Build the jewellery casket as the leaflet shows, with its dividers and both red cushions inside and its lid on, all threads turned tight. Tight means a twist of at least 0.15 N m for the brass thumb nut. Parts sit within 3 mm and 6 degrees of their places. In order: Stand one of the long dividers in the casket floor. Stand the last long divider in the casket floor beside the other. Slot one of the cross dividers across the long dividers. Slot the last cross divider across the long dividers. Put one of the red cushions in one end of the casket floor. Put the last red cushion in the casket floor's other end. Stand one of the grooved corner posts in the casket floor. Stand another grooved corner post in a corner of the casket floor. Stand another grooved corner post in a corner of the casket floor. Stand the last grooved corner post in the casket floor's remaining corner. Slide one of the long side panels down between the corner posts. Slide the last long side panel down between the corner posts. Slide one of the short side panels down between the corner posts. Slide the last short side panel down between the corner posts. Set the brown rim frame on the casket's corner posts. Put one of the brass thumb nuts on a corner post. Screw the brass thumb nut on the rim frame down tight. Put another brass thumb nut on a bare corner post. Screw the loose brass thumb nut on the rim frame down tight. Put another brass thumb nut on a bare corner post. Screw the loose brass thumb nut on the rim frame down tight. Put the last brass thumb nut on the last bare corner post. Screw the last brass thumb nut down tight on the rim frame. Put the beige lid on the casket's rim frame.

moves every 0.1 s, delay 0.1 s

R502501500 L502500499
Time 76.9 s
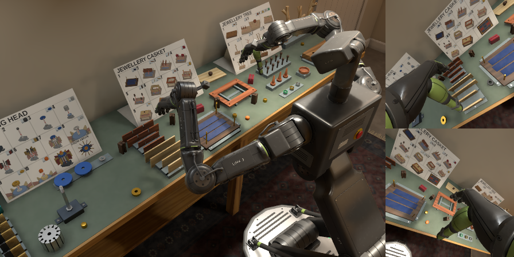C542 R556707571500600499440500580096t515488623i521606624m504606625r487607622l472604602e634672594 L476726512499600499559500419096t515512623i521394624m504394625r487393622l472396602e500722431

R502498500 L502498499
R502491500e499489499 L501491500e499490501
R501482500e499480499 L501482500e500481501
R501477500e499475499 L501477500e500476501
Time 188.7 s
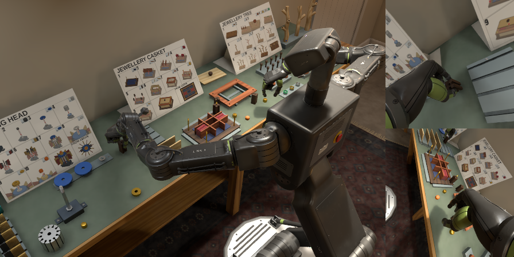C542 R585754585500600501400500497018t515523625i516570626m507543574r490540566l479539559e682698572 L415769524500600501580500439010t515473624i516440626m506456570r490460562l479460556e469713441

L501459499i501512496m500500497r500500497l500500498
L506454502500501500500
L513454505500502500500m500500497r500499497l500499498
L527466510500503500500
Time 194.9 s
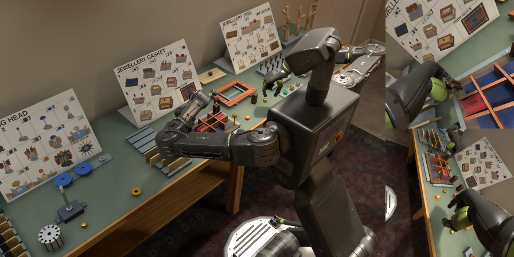C542 R585754585500600500400500497018t515523625i516570626m507543574r490540566l479539559e682698573 L486769554501600498570498429011t516473625i515439626m506455563r490458556l478458551e475717466

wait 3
Lt500493499i501506499
Lt499500500i500501500
Lt500502500i500498500
Lt500504500i499496500
Lt500506499i500491499m500500502r500501502l500501501
Lm500499504r501503503l500500503
Lt499500500i500495500m500501504r500501506l500501503
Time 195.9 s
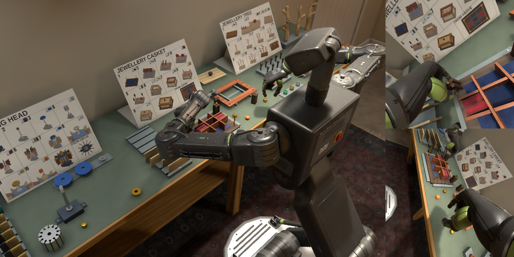C542 R585754585500600500400500497018t515523625i516570626m507543574r490540566l479539559e682698573 L486770554501600498571498429019t516478624i515433625m506455564r490459557l478459552e475717465

Lt499497500m500502508r500501504l501503504
Lm500502507r500500503l501502505
Li500501500r500500502
L500501499m500500502r500500502
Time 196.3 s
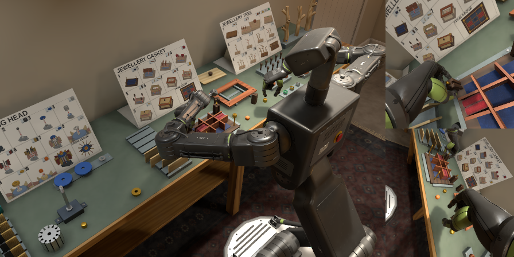C542 R585754585500600500400500497018t515523625i516570626m507543574r490540566l479539559e682698573 L486769554501600498571498429018t515476624i515429626m507457572r490460562l479461557e475717465

Lm500500502r500500502l500500502
Lr500500502
R497502503t500491500i500509500 L500495499r500500502
R493504512 L500486499
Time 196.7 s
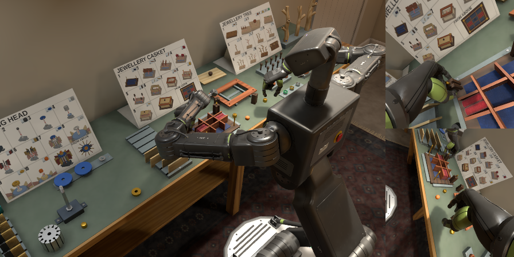C542 R585754585500600500400500497021t515522625i516572626m507543574r490540566l479539559e682698573 L486769554501600498570498429018t515476624i515430626m507457574r490460565l478461560e475717465

R490506518500504500500 L499474499500504500500
R489506521500511500500 L499465499500510500500
R488506521500516500500 L498465489501514500500
R488506522500518501500 L498475472501517500500e488482466
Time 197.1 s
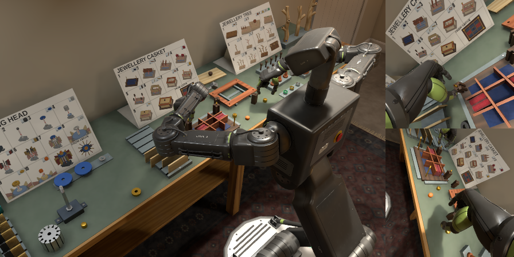C542 R579757596500600499401501515032t515515625i516579626m507543574r490540566l479539559e677699577 L486754551500600499558499419018t515476624i515430626m507457574r490460566l478461560e472710462

R488506523501518501500 L496486457500518500500
R488506522501518500500 L495495451500518499500
R488507522501518500500 L495500449501518499500
R490508520500516500500 L494501449501518500500
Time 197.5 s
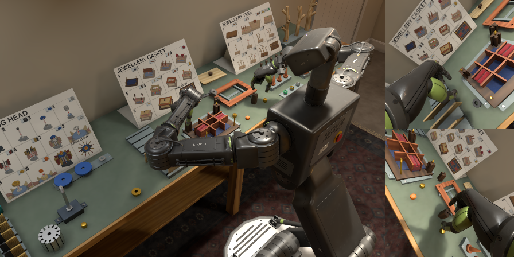C542 R574760606500600500408500540032t515514625i516579626m507543574r490540566l479539559e671700581 L484752531500600499534499406018t515476624i515430626m507457574r490460566l478461560e469707438

R493509514500512500500 L494501448500518500500
R496510507501508500500 L495501448500518499500
R499509502501504500500 L496501448501518499500
R500505500 L495501449501517500500
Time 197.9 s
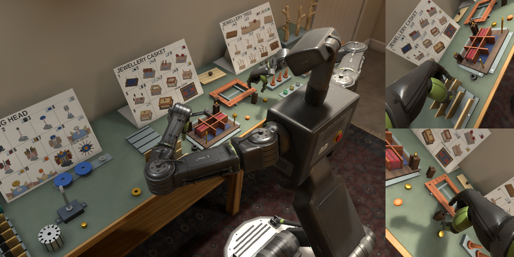C542 R572763609500600500413500550032t515514625i516579626m507543574r490540566l479539559e667701583 L482752509500600500508500400018t515476624i515430626m507457574r490460566l478461560e473703412

L495501452500516500500
L495501458500515500500
L496503468500512500500
L498508479500507499500
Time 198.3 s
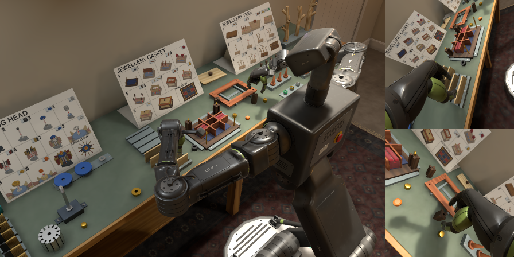C542 R572763609500600500413500549032t515514625i516579626m507543574r490540566l479539559e667701583 L480752494499600501490501401018t515476624i515430626m507457574r490460566l478461560e482699395

L499508489499504499500
hold
L500502499
hold
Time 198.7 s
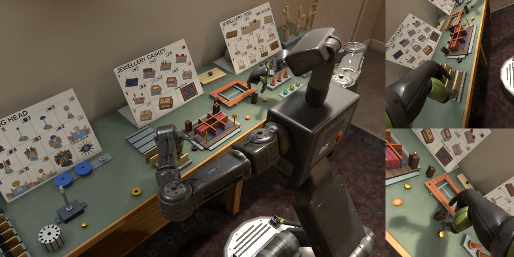C542 R572763609500600500413500549032t515514625i516579626m507543574r490540566l479539559e667701583 L480754491500600500486500401018t515476624i515430626m507457574r490460566l478461560e483699393

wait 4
L501501500
hold
hold
L501501500
hold
R500502500t500506500i500495500
R500506500500501500500
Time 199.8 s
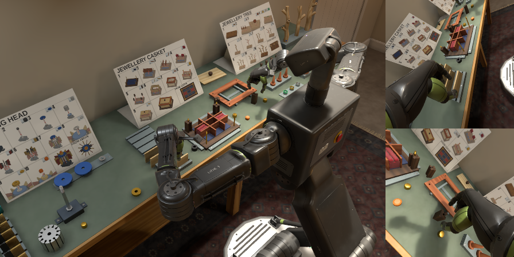C542 R572763609500600500413500549030t515515625i516578626m507543574r490540566l479539559e667701583 L480754491500600500486500401018t515476624i515430626m507457574r490460566l478461560e483699394

R500510500t500506500i500494500
R500514500t500505500i500493500
R500517501t500505500
R500518500t500504500i500493500
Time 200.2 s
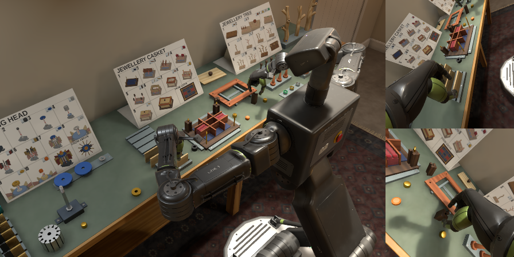C542 R572769610500600500413500550019t515523625i516570626m507543574r490540566l479539559e666703584 L480754491500600500486500401018t515476624i515430626m507457574r490460566l478461560e483699394

R501516500t500505500i500493500
R501512499t500505500i500493500
R501509499t500505500i500493500
Rt500503500i500497500
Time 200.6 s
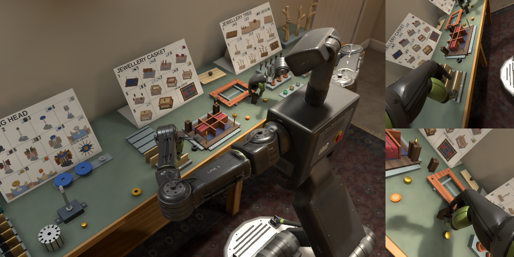C542 R572774610500600500413500550011t515527625i515563626m507543574r490540566l479539559e665704584 L480754491500600500486500401018t515476624i515430626m507457574r490460566l478461560e483699394

R501503500t500504499i501493498
Rt500509497i501490496m500500498r500501498l500501498
Rt501512496i502487495m500500497r500500497l501500497
Ri502488496m500500497r500500497l501500497
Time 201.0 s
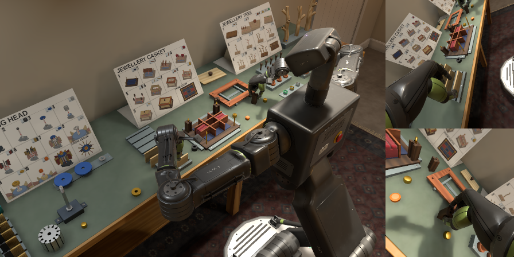C542 R572774610500600500413500550010t515528624i515561625m507544572r490541564l479539558e665704584 L480754491500600500486500401018t515476624i515430626m507457574r490460566l478461560e483699394

R501499499t501512497m500500497r500500497l501500498
R500490499m500500497r500500497l500500498
R500478499m500500497r500500497l500500498
R500466499e506488498
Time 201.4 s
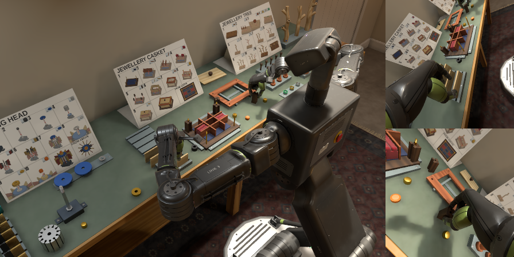C542 R572768610500600500414500550009t515528624i516561625m507544568r490540560l479539555e666703584 L480754491500600500486500401018t515476624i515430626m507457574r490460566l478461560e483699394

R500457499499500501500m500500497r500501497l500501498e506484498
R500450499
R499450497500501500500
R488464484500502500500m500500497r499501498l500501498
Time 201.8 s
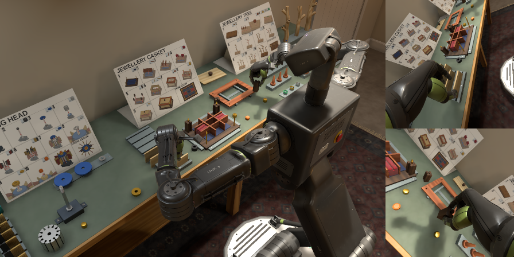C542 R571747609499600500414499551009t515528624i516561625m507544565r490541558l479540553e668698583 L480754491500600500486500401018t515476624i515430626m507457574r490460566l478461560e483699394

R475481469499504499500
R467494460499504499500
R464498458500504500500m500501499r500502499l500501499
R465501457500505500500e457494515
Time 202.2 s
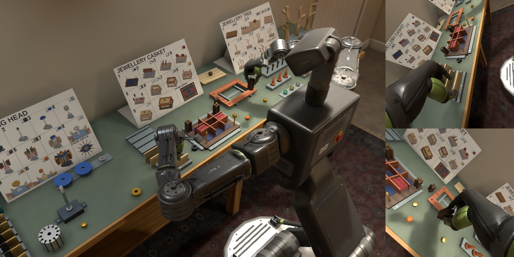C542 R559744594500600500417500556010t515528624i516561625m507544563r490542556l478541551e656697588 L480754491500600500486500401018t515476624i515430626m507457574r490460566l478461560e483699394

R466501457499505500500
R466500457499504500500
R466501457499504500500
R466501457500504500500
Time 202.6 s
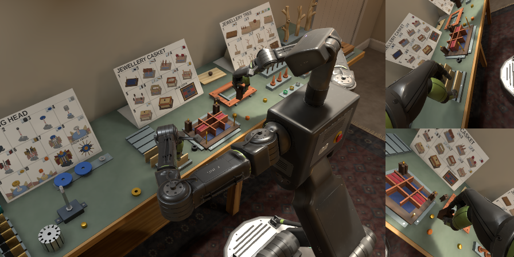C542 R544744576500600499421501561010t515528624i516561625m507545563r490543556l478542551e634695593 L480754491500600500486500401018t515476624i515430626m507457574r490460566l478461560e483699394

R466501457500505499500
R467501458500505499500e436494493
R467501458499504500500e438493487
R467500458499504500500e441495483
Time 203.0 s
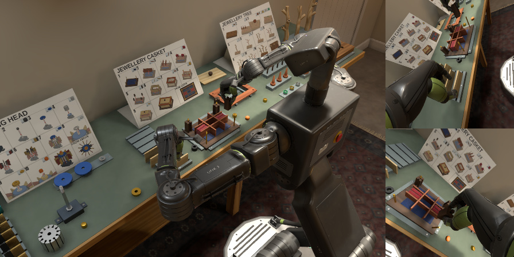C542 R527744555501600498426502567010t515528624i516561625m507545563r490543556l478542551e608694591 L480754491500600500486500401018t515476624i515430626m507457574r490460566l478461560e483699394

R467501458500504500500e443498479
R467500458500505500500e445497474
R468500459500505501500 Le500497499
R472504464500504501500
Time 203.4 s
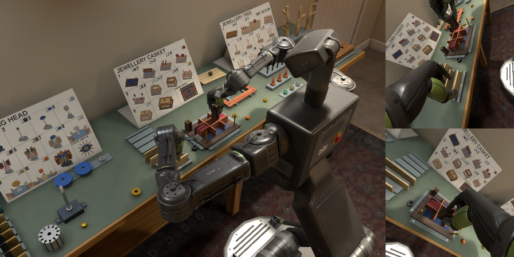C542 R513744537501600499431502572010t515528624i516561625m507545563r490543556l478542551e584693580 L480754491500600500486500401018t515476624i515430626m507457574r490460566l478461560e483699394

R478510471500503500500
R488515483499502500500
R497515494
R501511500
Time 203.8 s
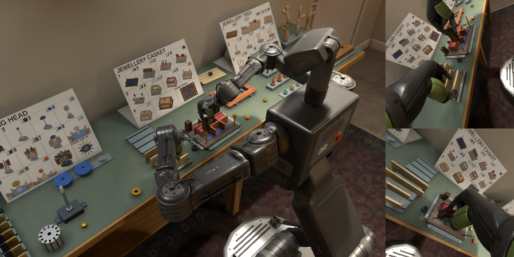C542 R508749531501600498433503574010t515528624i516561625m507545563r490543556l478542551e575696573 L480754491501600500486500401018t515476624i515430626m507457574r490460566l478461560e483699394

hold
hold
hold
hold
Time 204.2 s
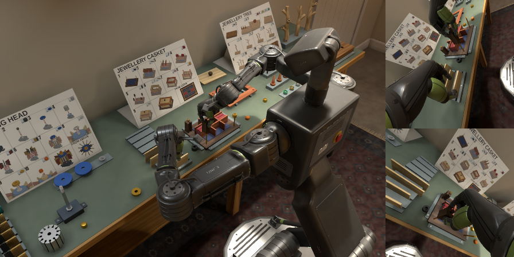C542 R508750531501600498433502574010t515528624i516561625m507545563r490543556l478542551e575697573 L480754491500600500486500401018t515476624i515430626m507457574r490460566l478461560e483699394

hold
R502500500500501500500
hold
hold
hold
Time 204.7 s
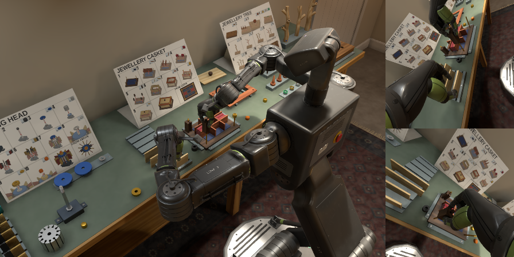C542 R508750531501600498433502575010t515528624i516561625m507545563r490543556l478542551e574697572 L480754491500600500486500401018t515476624i515430626m507457574r490460566l478461560e483699394

hold
hold
R502501501
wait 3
R502501501501501500500
R504501502503502500500
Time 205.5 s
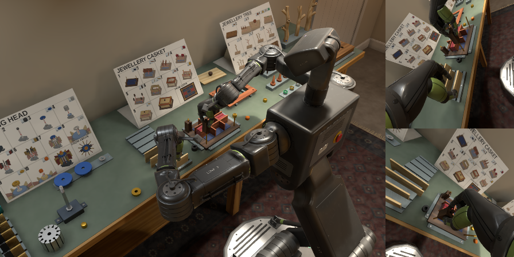C542 R508750531501600498434502575010t515528624i516561625m507545563r490543556l478542551e575697572 L480754491500600500486500401018t515476624i515430626m507457574r490460566l478461560e483699394

R504502502503503500500
R503503501502502500500
R502504501
R502505501
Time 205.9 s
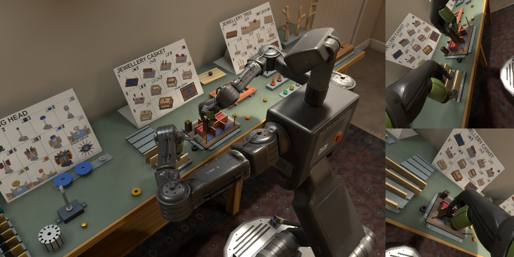C542 R509751532501600501436500577010t515528624i516561625m507545563r490543556l478542551e574697572 L480754491500600500486500401018t515476624i515430626m507457574r490460566l478461560e483699394

R501505500
R501505500
R501505500
R501500500
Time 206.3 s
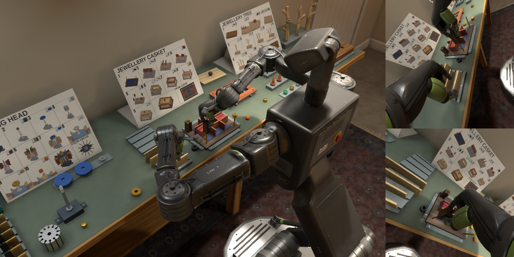C542 R509752532501600502436499577010t515528624i516561625m507545563r490543556l478542551e574698572 L480754491500600500486500401018t515476624i515430626m507457574r490460566l478461560e483699394

R502500500
hold
hold
hold
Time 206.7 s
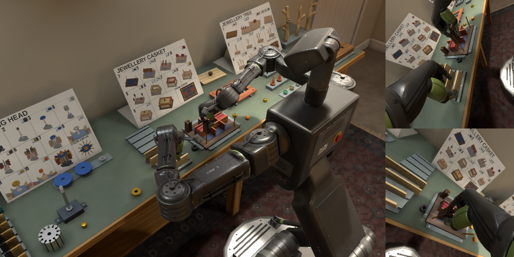C542 R509752532501600501436500577010t515528624i516561625m507545563r490543556l478542551e574698572 L480754491501600500486500401018t515476624i515430626m507457574r490460566l478461560e483699394

Rt502512497i501489497
hold
R501499500
R501496500
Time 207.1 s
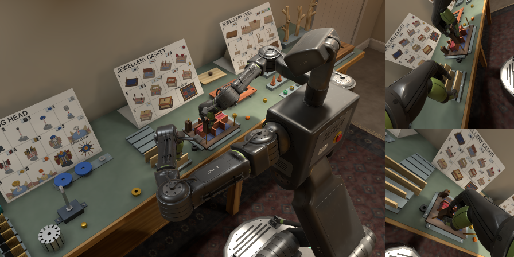C542 R509752532501600501436500577010t516528624i515561626m507545563r490543556l478542551e574698572 L480754491500600500486500401018t515476624i515430626m507457574r490460566l478461560e483699394

R501496500
R501497500
hold
hold
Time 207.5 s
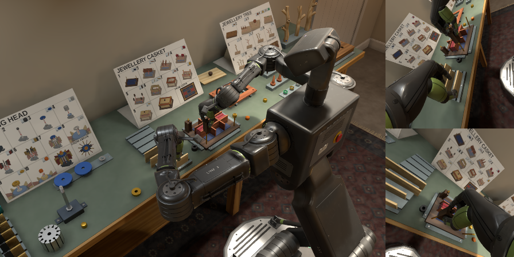C542 R509750532501600501436500577010t516528624i515561626m507545563r490543556l478542551e574697572 L480754491500600500486500401018t515476624i515430626m507457574r490460566l478461560e483699394

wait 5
R502501499500499501500
R502503498501498503500
R502504498501498504500
R502504499
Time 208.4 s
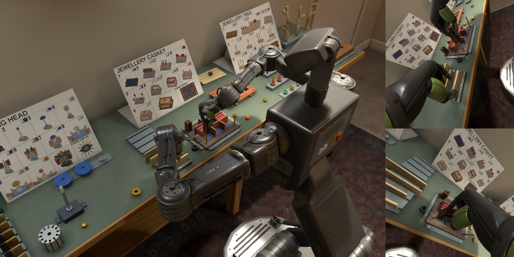C542 R509751532498600502434497575010t516528624i515561626m507545563r490543556l478542551e574698572 L480754491500600500486500401018t515476624i515430626m507457574r490460566l478461560e483699394

R501505500500499501500
R501506500
R501505500
R501505500
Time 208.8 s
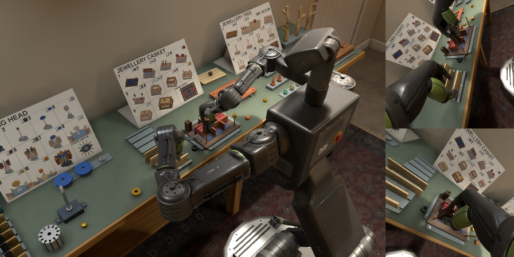C542 R509753532497600502434497575010t516528624i515561626m507545563r490543556l478542551e575699573 L480754491500600500486500401018t515476624i515430626m507457574r490460566l478461560e483699394

R502504500
hold
hold
R501501500
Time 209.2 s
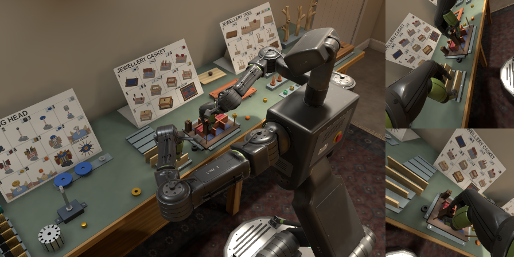C542 R509754532497600502434496575010t516528624i515561626m507545563r490543556l478542551e575700573 L480754491500600500486500401018t515476624i515430626m507457574r490460566l478461560e483699394

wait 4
R502508500
R502517499
R501524500
R501526500501500500500e497510496
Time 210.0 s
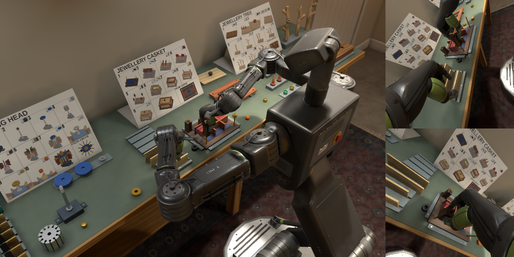C542 R509759532497600502434496575010t516528624i515561626m507545563r490543556l478542551e575703572 L480754491500600500486500401018t515476624i515430626m507457574r490460566l478461560e483699394

R501525500e497509496
R501521499e498508497
R501516500
R501510500
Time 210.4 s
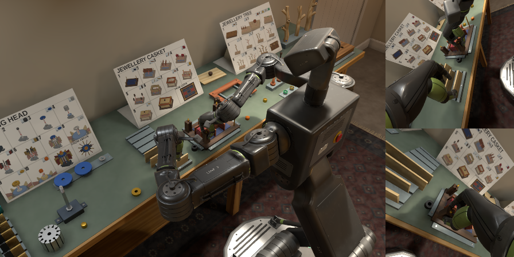C542 R509769531498600503434496575010t516528624i515561626m507545563r490543556l478542551e574707571 L480754491500600500486500401018t515476624i515430626m507457574r490460566l478461560e483699394

R502506500
hold
hold
Rt500511497i502488496
hold
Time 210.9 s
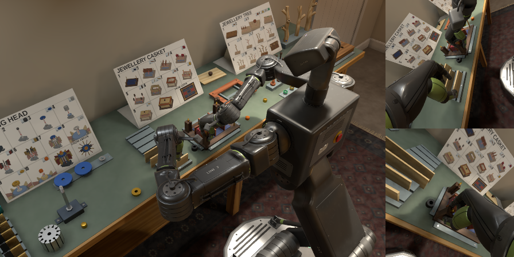C542 R509770532497600503434496575010t516528624i515561626m507545563r490543556l478542551e574708571 L480754491500600500486500401018t515476624i515430626m507457574r490460566l478461560e483699394

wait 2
Rt500506499i501494499
Rt501500500i500500501
Rt500498500i500502500
Rt500496500i500504499
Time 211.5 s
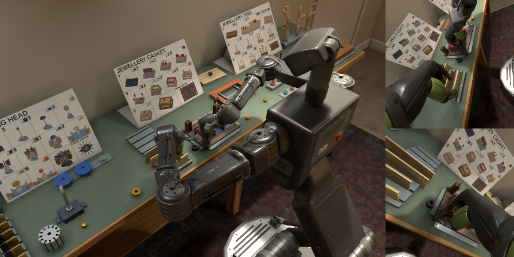C542 R509770531497600503434496575013t516527624i515563626m507545563r490543556l478542551e574708571 L480754491500600500486500401018t515476624i515430626m507457574r490460566l478461560e483699394

Rt500494500i500508499m500500502r500499502l500499501
Rt500496500m500497504r500496504l501497503
Rt500499500i500504500m500498507r500499505l500499504
Rm499499507r500499503l500499503
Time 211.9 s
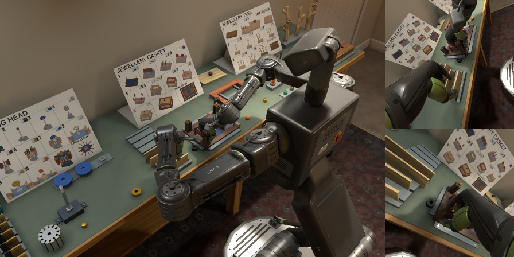C542 R509770532497600503434496575019t515523624i515570625m507542568r490541560l478540554e574708571 L480754491500600500486500401018t515476624i515430626m507457574r490460566l478461560e483699394

Ri500499500m499501506r500501504l501499506
Rm500500502
Rm500500503r500501503
Rm500501503r500500502
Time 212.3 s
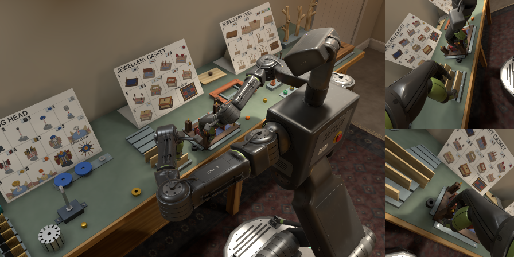C542 R509770532497600503434496575018t516523624i515570626m506543572r490542564l479539559e574708571 L480754491500600500486500401018t515476624i515430626m507457574r490460566l478461560e483699394

Rm500501503
R501495500t500491500i500509500m500501503r500499501
R501485500m500501502r500499501
R501472500500496500500m500501500
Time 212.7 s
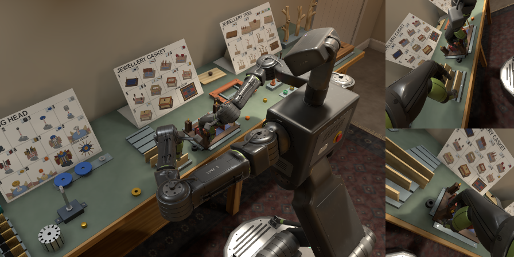C542 R509767532497600503434496575028t515517624i515577626m506544576r490541565l479539559e574707571 L480754491501600500486500401018t515476624i515430626m507457574r490460566l478461560e483699394

R501461500500489500500m500500499e506472508
R504462511500484500500r500500501
R508474529500482500500
R512488544500482499500
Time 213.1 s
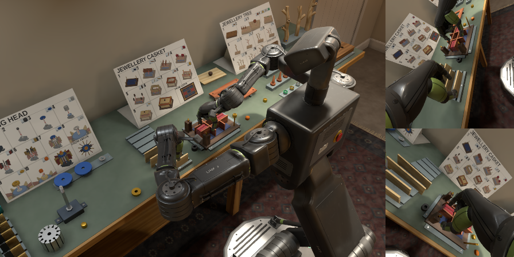C542 R510753537497600503420496559032t515514624i515579626m506544575r490540566l479539559e583697579 L480754491500600500486500401018t515476624i515430626m507457574r490460566l478461560e483698394

R513495552500482499500
R514499553499481500500
R513500553500481500500
R513500553500481500500e546494513 Le500501500
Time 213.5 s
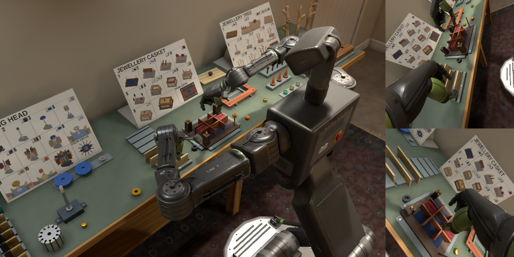C542 R515752559498600501406498535032t515514624i515579626m506544575r490540566l479539559e605696590 L480754491500600500486500401018t515476624i515430626m507457574r490460566l478461560e483698394

R513500553500481500500e540493509 Le500502500
R514500554500481500500
R514500553501482500500
R514500554501482500500
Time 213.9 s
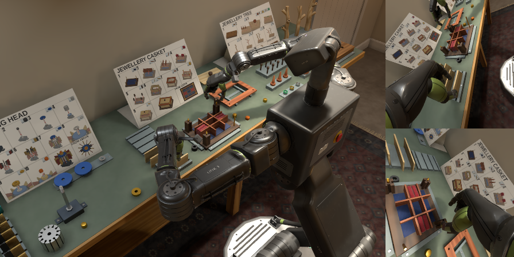C542 R520752582499600500400499508032t515514624i515579626m506544575r490540566l479539559e620695593 L480754491500600500486500401018t515476624i515430626m507457574r490460566l478461560e483699394

R514502553500481499500
R512510544500482499500
R507523527501483500500
R504529512501487500500
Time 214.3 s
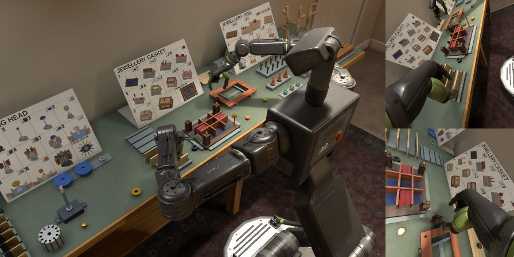C542 R524756601499600500402499482032t515514624i515579626m506544575r490540566l479539559e621701593 L480754491500600500486500401018t515476624i515430626m507457574r490460566l478461560e483699394

R502525503501491500500
R501515500
R501507499
R501502500500500500500
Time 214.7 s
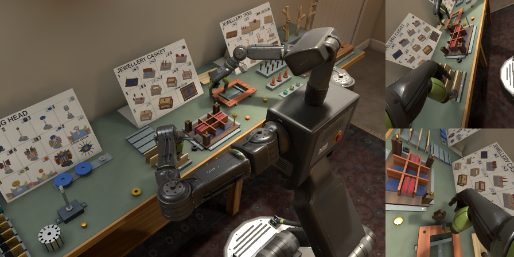C542 R524763602499600500404499474032t515514624i515579626m506544575r490540566l479539559e620706593 L480754491500600500486500401018t515476624i515430626m507457574r490460566l478461560e483699393

hold
hold
hold
R501505498500499500500t500505500i500495500
R500511498
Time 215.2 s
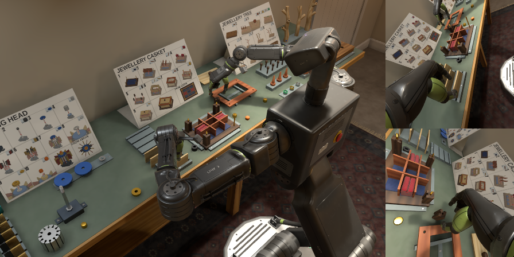C542 R524764602500600500404500473031t516515624i515578626m506544575r490540566l479539559e619706592 L480754491500600500486500401018t515476624i515430626m507457574r490460566l478461560e483699393

R500516498t500505500i500495500
R500517498500499499500t500504500i500495500e495502499
R501517499t499504500i499495500
R501515500501500500500t499504500i499495500
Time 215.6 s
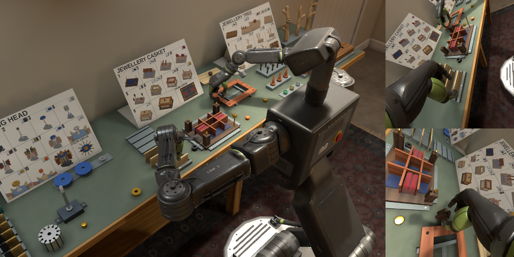C542 R524771601501600500404500472022t515521624i515571626m506544575r490540566l479539559e618709592 L480754491500600500486500401018t515476624i515430626m507457574r490460566l478461560e483699393

R502513500t500504500i500494500
R502509499t500504500i500494500
R501505500t500504500i500494500
Rt500504500i501494500
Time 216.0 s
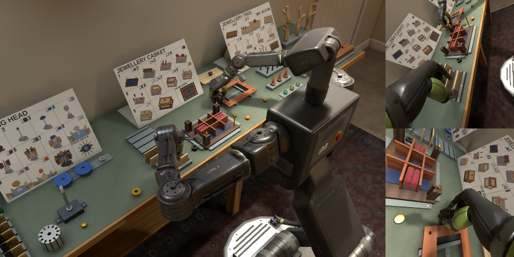C542 R524774601500600500404501472014t515525624i515565626m506544575r490540566l479539559e617711592 L480754491500600500486500401018t515476624i515430626m507457574r490460566l478461560e483699393

Rt500505500i501494500
Rt500501500i500498500
Rt500505499i500494498m500500499r500500499
R501499500t501509497i502490496m500500497r500500497l500501498
